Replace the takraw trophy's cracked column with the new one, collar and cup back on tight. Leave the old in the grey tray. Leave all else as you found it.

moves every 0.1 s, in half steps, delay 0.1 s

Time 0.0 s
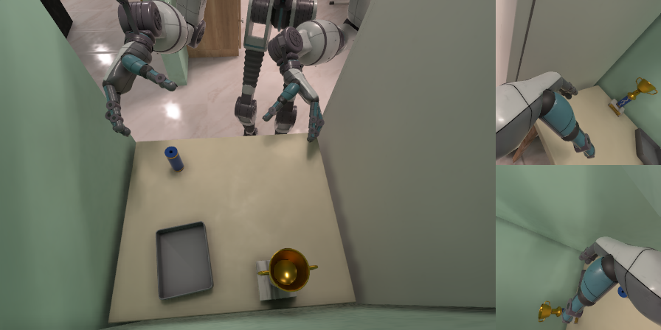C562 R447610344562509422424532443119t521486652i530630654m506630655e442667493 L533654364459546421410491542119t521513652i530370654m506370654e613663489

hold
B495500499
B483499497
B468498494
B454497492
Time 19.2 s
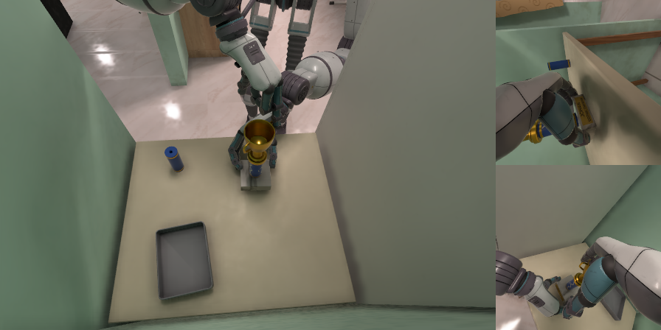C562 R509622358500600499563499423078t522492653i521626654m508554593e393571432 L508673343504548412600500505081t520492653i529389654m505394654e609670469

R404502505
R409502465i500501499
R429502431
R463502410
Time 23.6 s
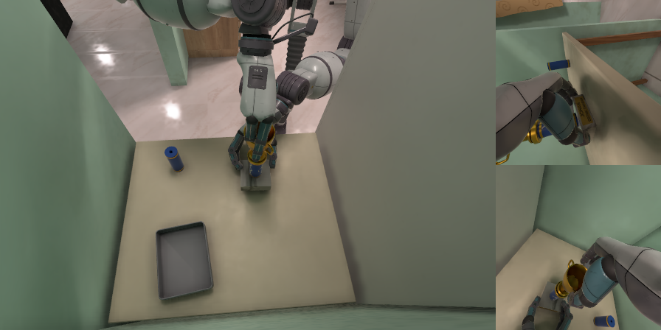C562 R510622336500600500490500400050t522516653i521619656m508554592e409573417 L508673343505548412600499505081t521492653i529389654m505394654e609670468

Rt502525496i502475501m500500496
Rt502525495i502481499m500500496
R499500496500488500500i502482498m500500496
R501500496500466500500t501526495i501482498m500500496
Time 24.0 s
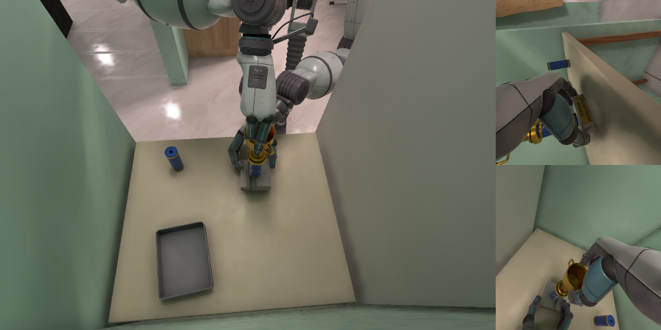C562 R510622336500600500491500400038t522522653i522604657m508554586e409573417 L508673343505548412600499505081t521492653i529388654m505394654e608670468

R499500496500442500500t502525495m500500496e464490528
R499500496500424500500t503524495m500500496e460470528
R499500494498416499500m500500496
R501498494500418498500e474484521
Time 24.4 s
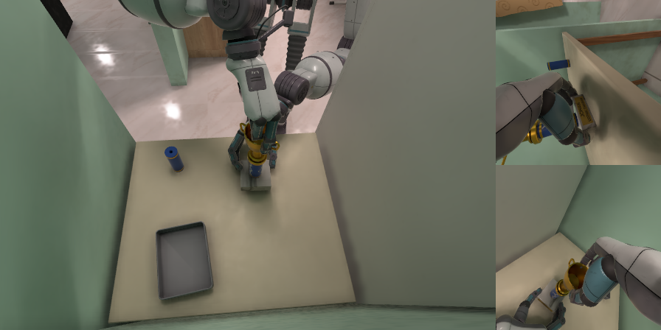C562 R510622337499600501534501406037t521522653i522605656m509555581e404570421 L508673343505548412600499505081t521493653i529389654m504394654e608670468

R501500496499424496500m500501498
R503500495499426496500
R501500496501426498500
R503500497501426498500
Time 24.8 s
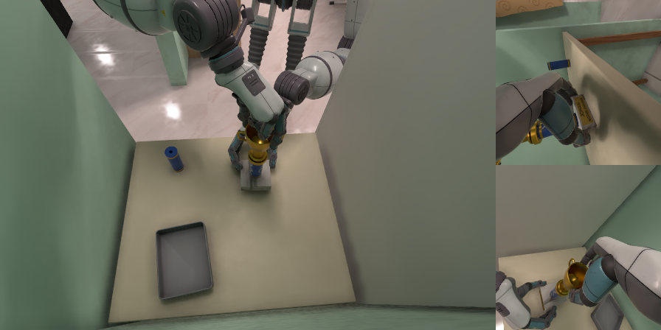C562 R510622336499600500578501437037t521523653i522605656m509555579e401568423 L508673343505548412600500505081t521493653i528389654m504394654e609669469

R503498497501428498500
R504498499501438498500e529514476
R504496499501454498500
R504492499501474498500
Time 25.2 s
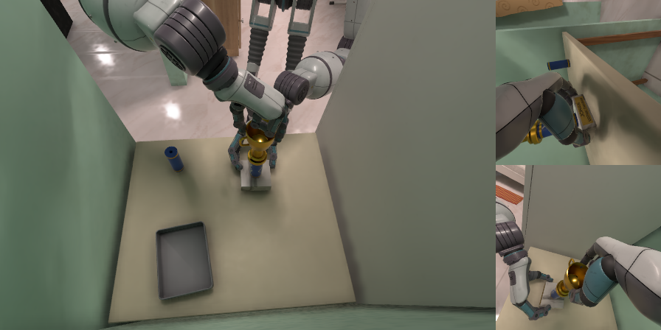C562 R509621336499600500598501479037t521523653i522606656m509556579e406571419 L508673343505548412600499505081t521493653i529389654m504394654e608670469

R504490499t503527494i502476497
hold
hold
hold
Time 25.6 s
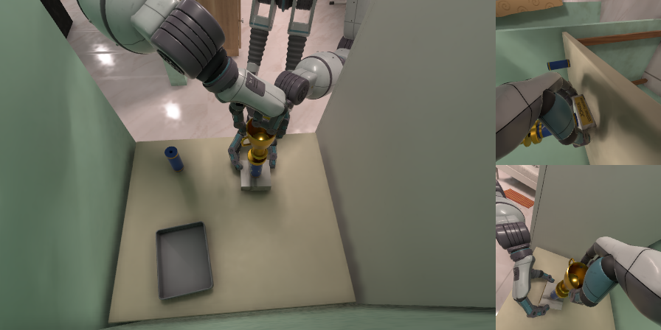C562 R510620336499600500599501486037t521524653i522606656m509556579e408571418 L508673343505548412600499505081t521492653i529389654m504394654e608670468

hold
Lt507468497i500522500m501510499
R500500498
hold
R501500496
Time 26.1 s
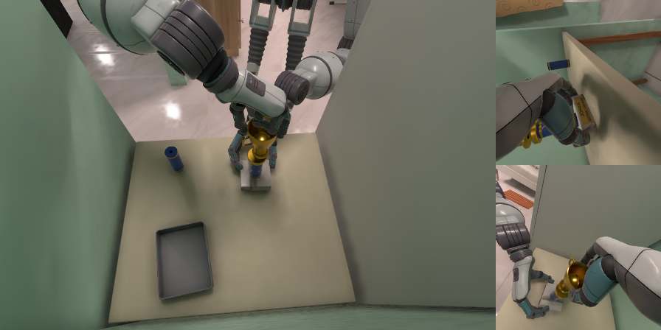C562 R510620336500600500599500486037t522524653i522606655m509556579e408572418 L508673343505548412600499505081t521492653i529388655m505394654e608670468

hold
hold
hold
R498474492500502500500
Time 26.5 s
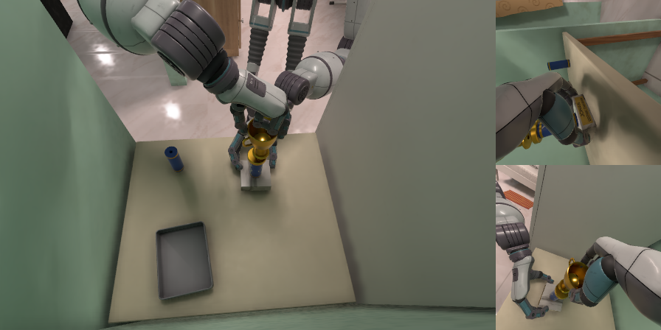C562 R510620336500600500599500486037t522524653i522606655m509556579e408572417 L508673343505548412600500505081t521492653i529388655m505394654e609670468

R499452480500506500500 L500508500
R504456448500518500500e522468480
R506486416500528500500e538478470
R505524404500530500500e544496469
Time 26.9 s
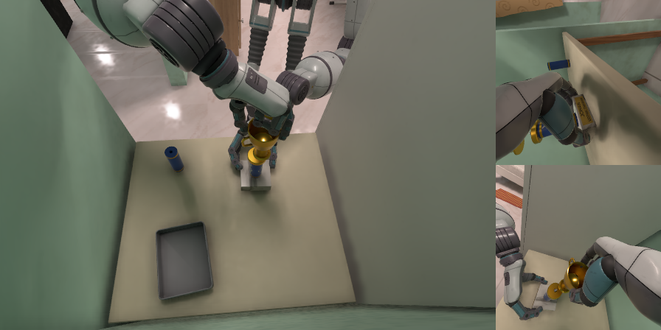C562 R510613329500600500597500477037t522524653i522606655m509556579e410568416 L508673343505548412600499505081t521492653i529388655m505394654e609670468

R505562410500528502500
R502586425499524502500
R503592435498522500500
R503602444498518500500e538542487
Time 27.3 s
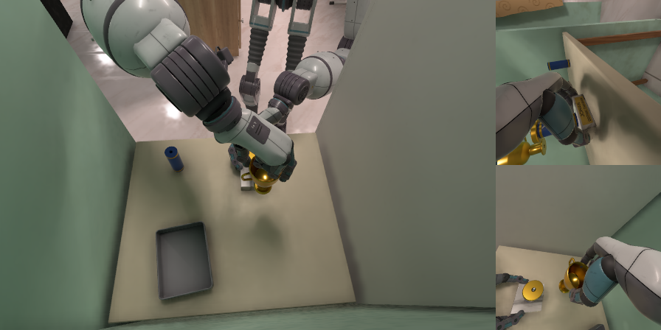C562 R511625311499600502591501460037t521524653i522606655m509556579e420570409 L508673343505548412600500505081t520492653i529388655m505394654e609670469

R504604448498516500500e538538488
R503600454496516501500
R501596463498514500500
R501580477498508500500
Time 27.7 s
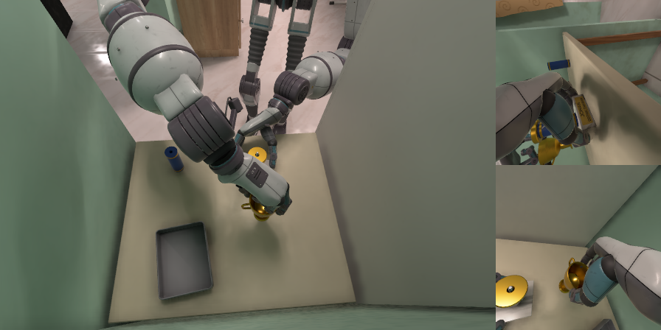C562 R512645301500600502586501449037t521524653i522606655m509556579e429579406 L508673343505548412600500505081t520492653i529388655m505394654e609670469

R500564490
R499542496
R500528498
R500512498
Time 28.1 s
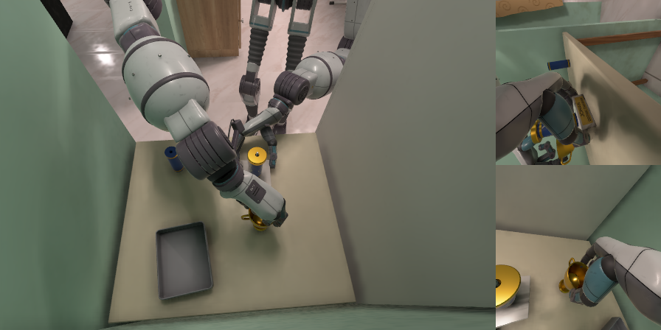C562 R512657299500600501585501447037t521524653i522606655m509556579e433586406 L508673343505548412600500505081t520492653i529388655m505394654e609670469

R500506500
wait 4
R500502500
hold
R500502500
hold
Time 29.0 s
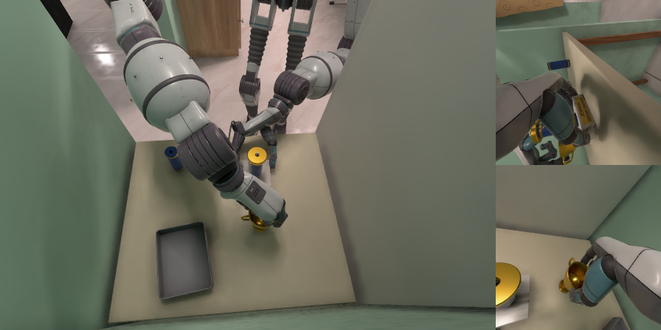C562 R512658299500600501585501447037t521524653i522606655m509556579e433587406 L508673343505548412600500505081t520492653i529388655m505394654e609670469

hold
R500504500t502513498i501487500
Rt500501500i500499500
R500504500t500499500i500501500
hold
Rt500499500i500500501
Ri500501500
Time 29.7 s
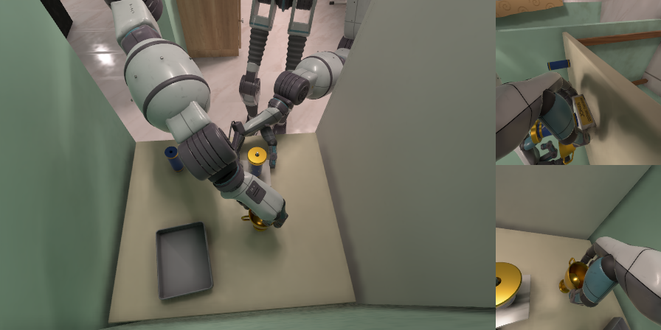C562 R512658299500600501585501447040t521522653i522609656m509556579e433587406 L508673343505548412600500505081t520492653i529388655m505394654e609670469

R500502498t500495500i500504500m500500501
R500498498t500487500i500511499m500499506
R500472498t500483500i500511499m500498509e493478498
R500444502t500486500i500506499m500499509e483462498
R499416513495504503500i500501500m500500507
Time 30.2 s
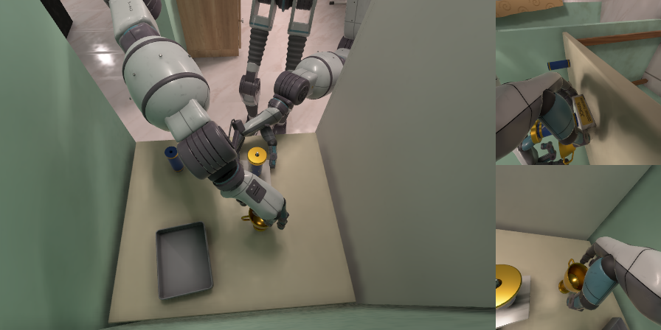C562 R512655299500600501585501447059t521508653i522620655m509554586e433586406 L508673343505548412600500505081t521492653i529388655m505394654e609670469

R499410531491508506500i500498500m500501505
R499410554486514510500
R500426576482518513500i500497500
R500450591479520515500i500498500m500500501e421438540
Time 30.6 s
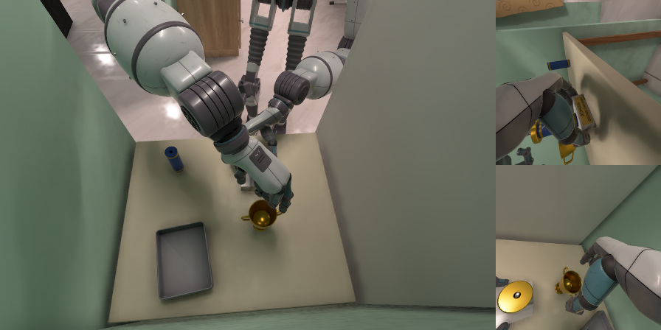C562 R512637307494600493581501441064t521503653i522618655m508555592e422574409 L508673343504548412600500505081t521492653i529388655m505394654e609669469

R499476597478522518500i500498500
R501502597478522518500i500498500
R502518590479522515500i500497500
R501524572483518514500
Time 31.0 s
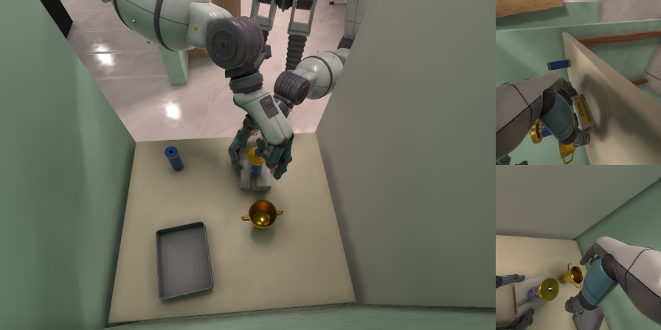C562 R511632327480595478571499429062t521503653i522615655m508554593e408566417 L508673343504548412600500505081t520492653i529388655m505393654e609670468

R501524553488514511500
R500516527494508508500e500508502
R500510508e501498498
hold
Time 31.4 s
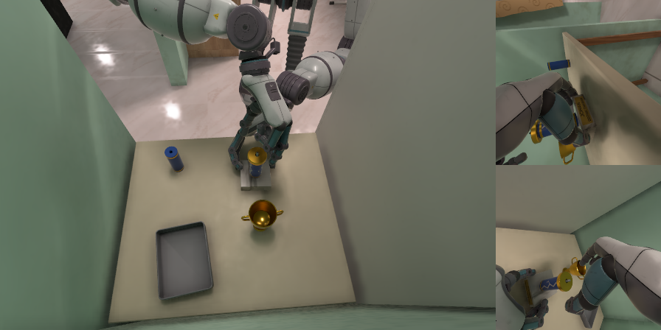C562 R510636336472592472564497424061t521503653i522614655m508554593e405570420 L508673343505548412600500505081t521492653i529388655m505394654e609670468

R500504500502500500500
R500502498t500504501i500499500
R500512498t500507501i500496500
R501524498t500510500i500493500
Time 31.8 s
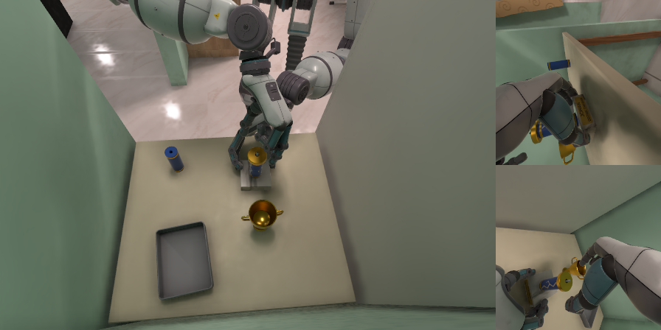C562 R511636336472592473564497424059t521505653i522613655m508554593e405570419 L508673343505548412600500505081t520492653i529388655m505394654e609670468

R501534498t500510500i500490500
R501538498t500509500i500490500
R500536498t500510500i500489500
R500532500t500509500i500489500
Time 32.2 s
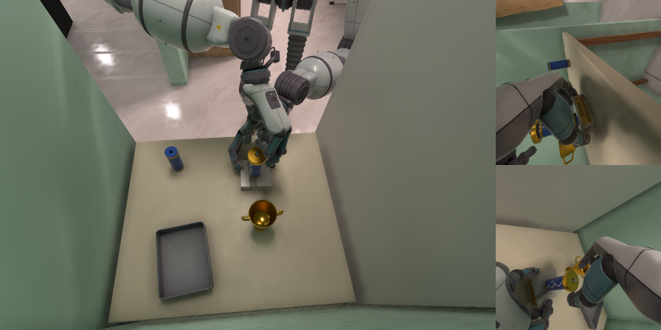C562 R511643336472592473564497424041t521517653i522601655m508554593e406574419 L508673343504548412600500505081t520492653i529388655m505394654e609670468

R500524498t500509500i500489500
R500516498t500509500i501490500
Rt500498500i500498500
Rt501501499i501496499m500500499
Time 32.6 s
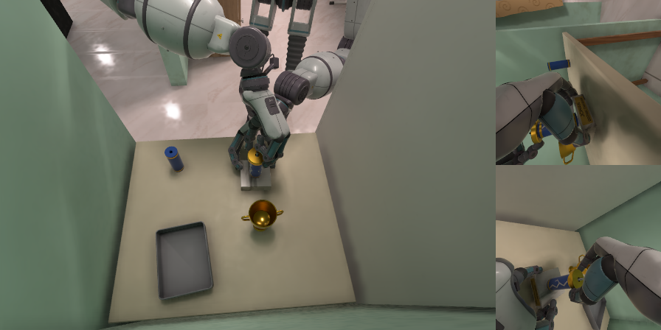C562 R511646336472592473564497424029t521524654i522591655m509554593e407577420 L508673343504548412600500505081t520492653i529388655m505393654e609670468

Rt501506498i501492498m500499496
R500500500t501509498i501491498e500490498
R500474500m500500496
R500442498t501509499i501490499m500500496
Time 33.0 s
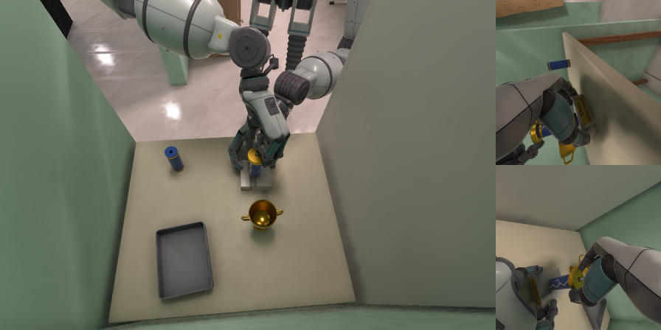C562 R511646336472592473564497424028t521524653i522591654m509554589e407576420 L508673343504548412600500505081t520492653i529388655m505394654e609670468

R491414496500498500500m500500496
R477412491500496500500m500500496e479442507
R454454480500490500500
R433512471502486500500m500500496
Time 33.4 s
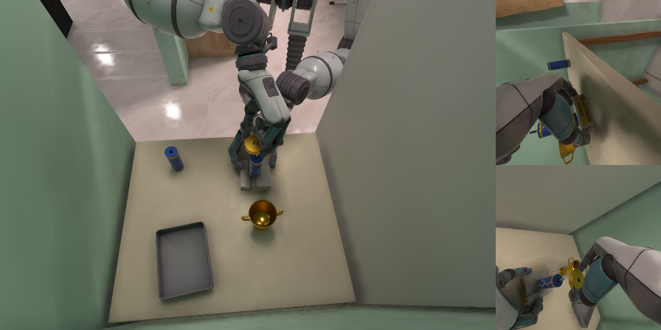C562 R508630335472592472566497425028t521524653i522590655m509554584e404568420 L508673343504548412600500505081t520492653i529388655m505393654e609670468

R424564467502486500500
R428582468500486500500m500501497e473524531
R436594473500486500500
R438592474500488500500
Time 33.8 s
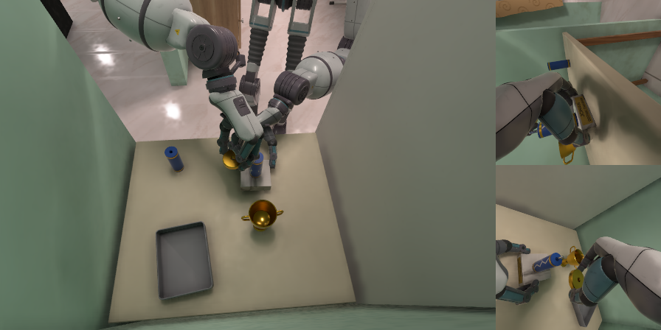C562 R494642329475592470574498432028t521524653i522590655m509555580e397569427 L508673343504548412600500505081t521492653i529388655m505394654e609670468

R438596476502488500500m500501499
R438592474500488500500e493524514
R445590477500488500500e498522509
R454586480500490498500e503524503
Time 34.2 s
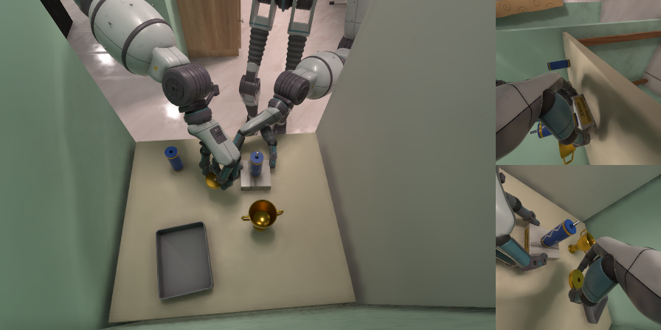C562 R481662323478592468579498439029t521524653i522590655m509556579e395575431 L508673343504548412600500505081t521492653i529388655m505394654e609669468

R472576488e506526501
R486558495498498500500
R498540499
R500526500 Lt506469497i500523499
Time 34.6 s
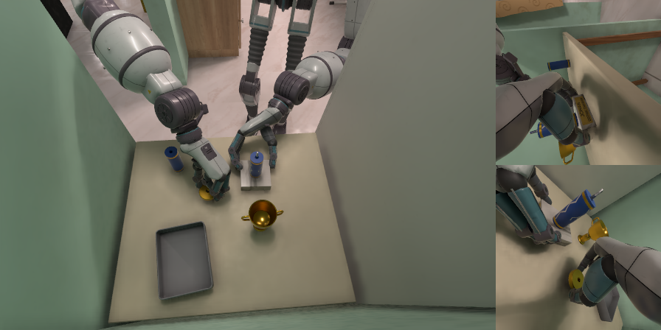C562 R476676321479592467581498442029t522524653i522590655m509556579e396580431 L508673343504548412600500505081t521492653i529388655m505393654e609669469

hold
R500508500
hold
hold
R500506498t501504500i500495500
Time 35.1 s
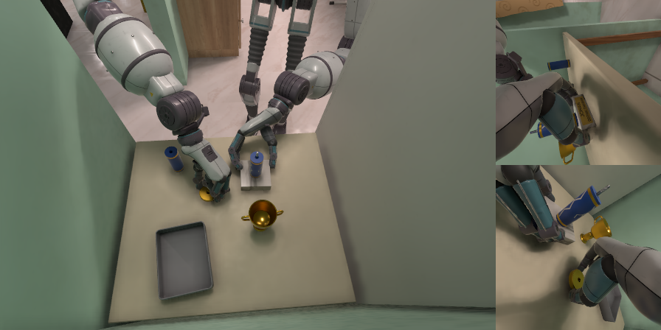C562 R476677321479592467581498442029t520524653i522590655m509556579e396581431 L508673343504548412600500505081t520492653i529388655m505394654e609669469

Rt501500500i500499500
R500504498t500499500i500501500
hold
Rt500499500
Rt500498500i500501500
Rt501494500i500505499m500500501
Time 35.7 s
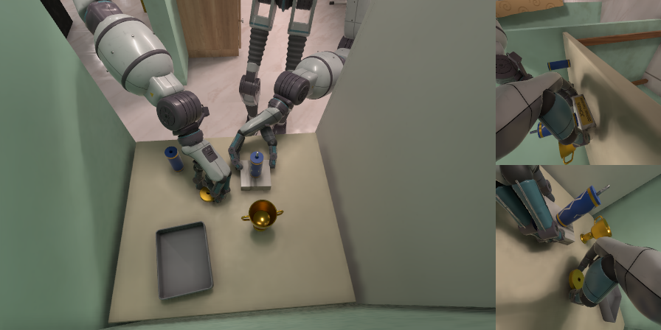C562 R477677321479592467581498442031t520523653i522592655m509556579e396582431 L508673343504548412600500505081t520492653i529388655m505394654e609670469

R500500500t501489500i499510499m500499506
R502476500t502485500i500511499m500498509
R507446502t502483500i500510500m500499509
R523418509500506500500t500491500i500508500m500500507
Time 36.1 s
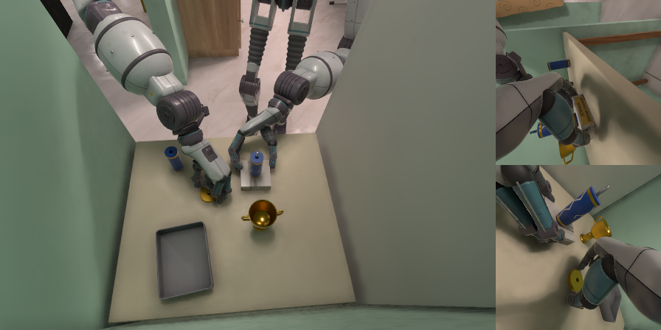C562 R477676321479592467581498442045t521512653i521601654m509554585e396581431 L508673343504548412600500505081t520492653i529388655m505394654e609670469

R544414518500510500500t500498500e493472498
R564416525499512502500t500503500m500500503e503480489
R575422529499514502500e514488482
R582426531499516502500e523492476
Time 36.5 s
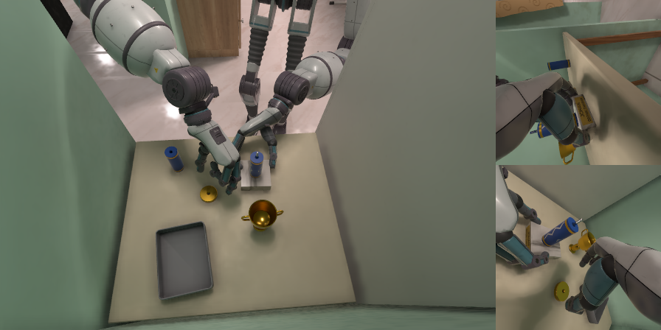C562 R484659325477592467578497438057t521504653i521609654m509554592e394575431 L508673343504548412600500505081t520492653i529388655m505394654e609670469

R582428531499518502500e529490468
R582434531497518503500e536490462
R578444530497516503500
R566460525499512502500
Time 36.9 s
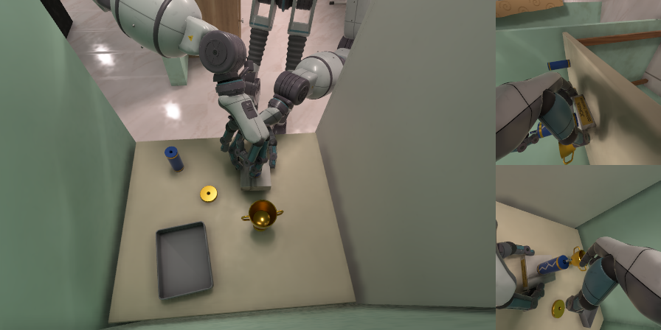C562 R501643332472591469570497429056t521506653i521609654m509554593e400574425 L508673343504548412600500505081t520492653i529388655m505394654e609670469

R550478519500510502500
R525492508
R509500504
hold
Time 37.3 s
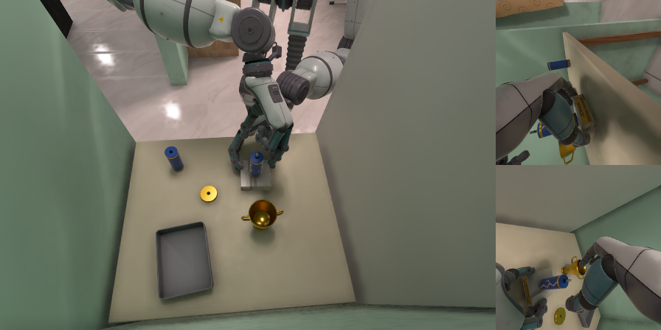C562 R511637336468590470565497424056t522506653i521609654m509554593e407574419 L508673343504548412600500505081t520492653i529388655m505394654e609670469

hold
R500512498t500504500i500497500
R500524498t500507500i500493500
R500536500t500510500i500490500
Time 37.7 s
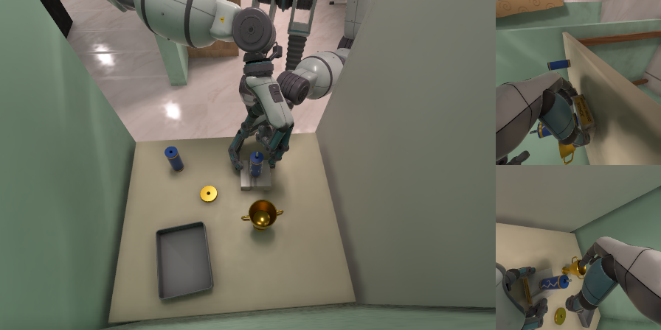C562 R511638336468590470565498424054t522507653i521609654m509554593e407574419 L508673343504548412600500505081t520492653i529388655m505394654e609670469

R500540500t500511500i500490500e502518501
R500542500t500511500i501490500e502518501
R500538498t500510500i501490500e503518503
R500534498t500509500i501489500e503518503
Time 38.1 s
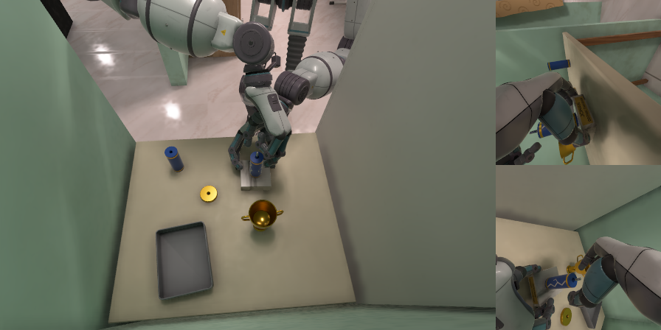C562 R511646336468590470565498424035t522520653i521596654m509554593e407578419 L508673343504548412600500505081t520492653i529388655m505394654e609670469

R500528498t500509500i501489500
R500524500t500508500i501490500
R500512500t500509500i500497500
R500508500t500500499i500498499
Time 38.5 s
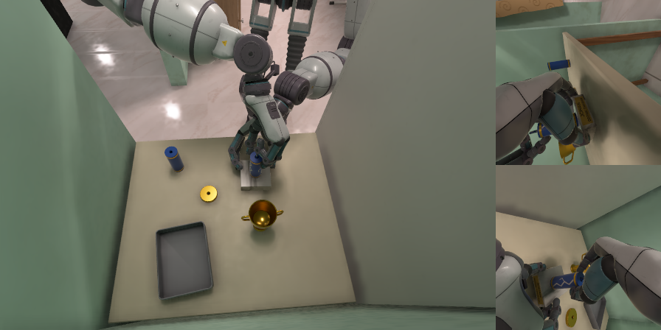C562 R511651336468590470565498424018t521530653i523583655m509554592e408581420 L508673343504548412600500505081t520492653i529388655m505394654e609670469

R498508500500500500500t501508498i501489497m500500497
Rt502516495i503480494m500500496
R498502499t502519495i503480494m500500496
R500478498t503520495i504478494m500500496
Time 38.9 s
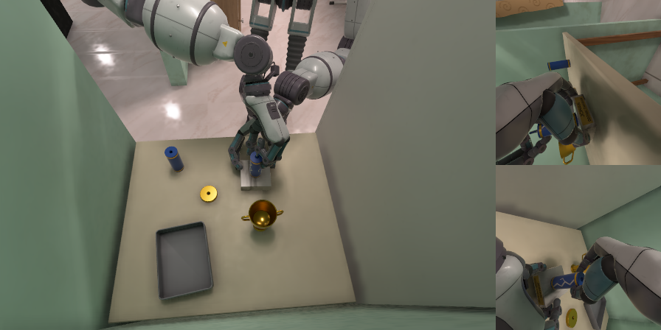C562 R511652336468590470565497424016t521532652i523582654m509554590e408582420 L508673343504548412600500505081t520492653i529388655m505394654e609670469

R500450500m500500496
R500420500m500500496e492450494
R500406500m500500496e492440492
R500396500e492438494
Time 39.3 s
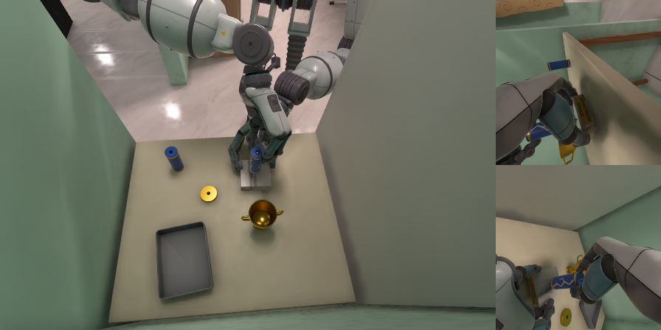C562 R511643336468590470565497424015t522533652i524582655m509554584e407577420 L508673343504548412600500505081t520492653i529389655m505394654e609670469

R498400500m500500496e495442495
R491402490500502500500e497440495
R484412477502504500500
R468448452502506500500i502479493m500501499
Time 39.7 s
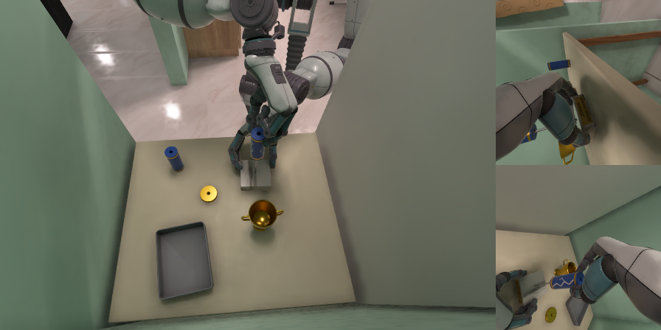C562 R510622336468590469565497424015t522532653i524581654m509554580e405564419 L508673343504548412600500505081t520492653i529388655m505394654e609670469

R451490428502508500500
R440526416500510502500e505508497
R440538414500510500500e505512497
R443544417500510500500e507518496 Lt508468497
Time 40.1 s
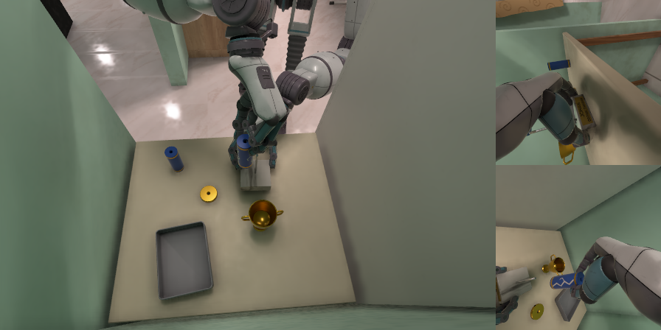C562 R501617323467590473560498420016t522532653i523581654m509555579e405562418 L508673343504548412600500505081t520492653i529389655m505394654e609670469

R442550422498510500500e511524493
R444550421498510500500e515524492
R443550419498510500500e520526489
R445548419498510500500e523524486
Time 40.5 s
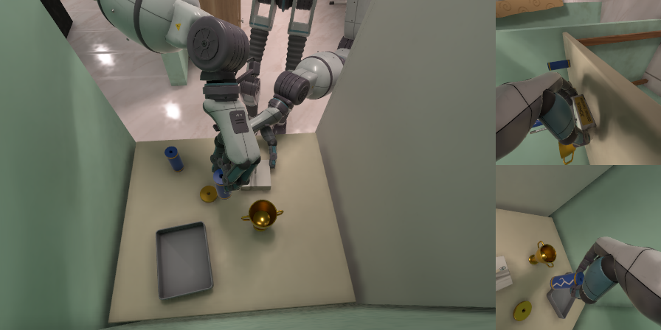C562 R490627307465590476554498416016t522532653i523581654m509555579e408566417 L508673343504548412600500505081t520492653i529388655m505394654e609670468

R445552421498510500500e529526483
R445552421498510500500e533526482
R444550421498510500500e536524481
R447550427498508500500e538524480
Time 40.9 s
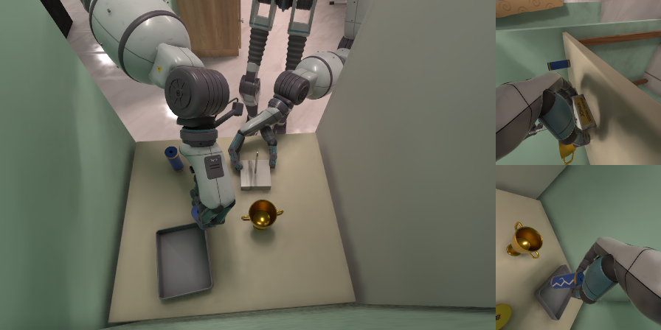C562 R478636290463590478548498412016t522532653i523581654m509555579e414570413 L508673343504548412600500505081t521492653i529389655m505394654e609670468

R452544429496508501500e540522480
R461536444496506501500
R472530460498504500500
R484516477
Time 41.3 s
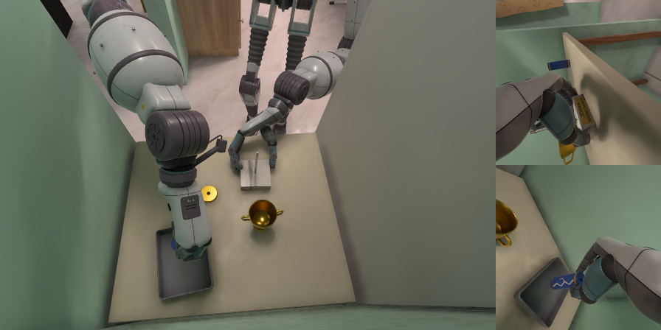C562 R468645276462590480542498409016t522532653i523581654m509555579e423574408 L508673343504548412600500505081t521492653i529389655m505394654e609670468

R496506491
hold
hold
R500524498
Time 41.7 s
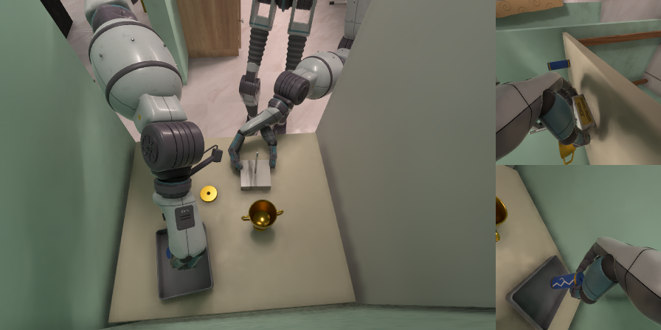C562 R466647273462590480542498409016t522532653i523581654m509555579e425576407 L508673343504548412600500505081t521492653i529388655m505394654e609670468

R499544496
R499556496
R501546496499500502500
R501534498e512512497
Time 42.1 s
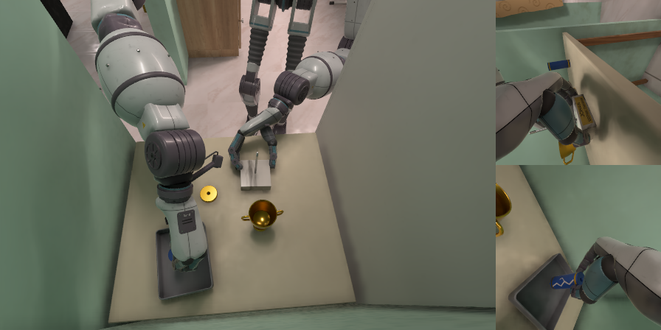C562 R466654273461590480542498409016t522532653i523581654m509555579e427580407 L508673343504548412600500505081t521492653i529389655m505394654e609670468

R501522498e508504498
R498510499
R498506500
hold
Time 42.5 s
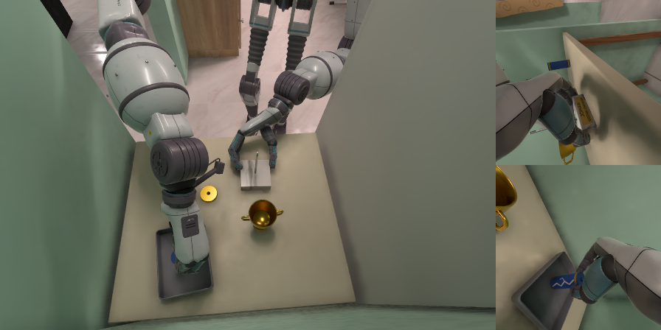C562 R466659272460590479542497409016t522532653i523581654m509555579e429581407 L508673343504548412600500505081t521492653i529388655m505394654e609669468

hold
Rt501515496i503484495
Rt500505499i501494499
Rt500499500i500501500
hold
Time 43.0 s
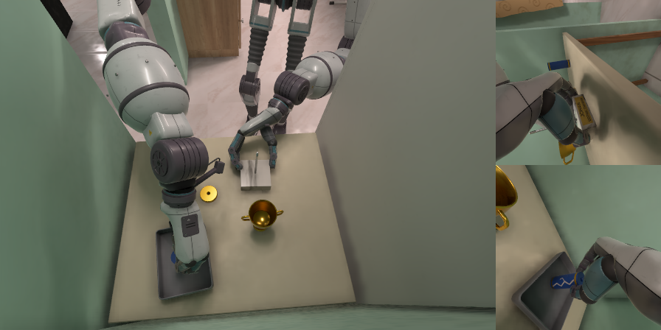C562 R466659273461590479542497409017t522532652i523582654m509555579e429581407 L508673343504548412600500505081t521492653i529388655m505394654e609670468

Rt501499500
R500502498i500500499
Rt500497500i499502500
R500496500t500493500i499508500m500499504
